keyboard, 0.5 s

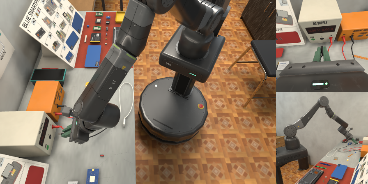R -257 668 252, -74 67 -2, -3 -1 100, 8. Base. Camera 751, 2 83 55, 100 -2 0

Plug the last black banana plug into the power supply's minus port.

> a12 f12 s1 x8
